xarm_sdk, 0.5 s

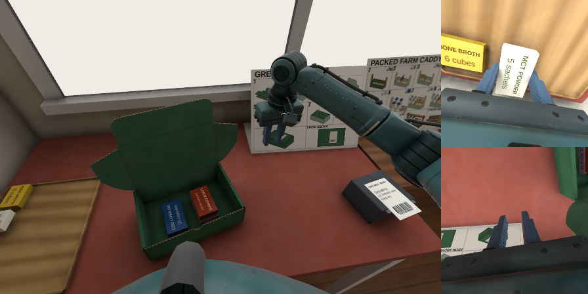R 525 -217 170, -1 0 -100, -10 99 1, 26. L 442 562 49, -1 0 -100, -100 -5 1, 52. Base. Head -8 44. Camera 111 -11 570, 71 -10 -70, -14 -99 0
right.set_servo_cartesian([525.3, -216.8, 170.3, 179.7, -0.5, -174.1])
right.set_gripper_position(203)
left.set_servo_cartesian([442.1, 562.1, 49.1, 179.6, 0.2, -87.2])
left.set_gripper_position(401)
base.move(0.0, 0.0, 0.0)
head.move(-7.8, 44.3)

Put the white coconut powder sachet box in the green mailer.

right.set_servo_cartesian([525.0, -217.0, 170.5, 179.7, -0.4, -174.1])
left.set_servo_cartesian([398.7, 468.7, 90.7, 179.5, 0.0, -102.6])
left.set_gripper_position(328)
base.move(-0.2, -0.2, 0.0)
